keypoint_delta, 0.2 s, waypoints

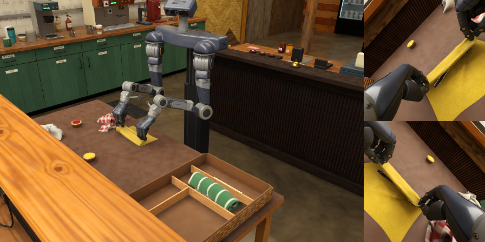R -365 916 1809, 0 100 0, -49 0 -87, 0, tips 17 51 120, 27 57 126, 5 39 117, -10 43 56, -22 42 51. L -220 928 1665, 0 100 0, 83 0 56, 0, tips 17 -45 122, 23 -56 125, 4 -52 123, -13 -50 122, -28 -51 109. Base. Camera 964, 0 44 90, 100 0 0

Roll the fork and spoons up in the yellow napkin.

R504509503500499501500499501t504528482i492476489m500497499r500499500l500500500 L505507504500501499500501499t504467480i496523489m501508496r500500500l500500500 B500500500
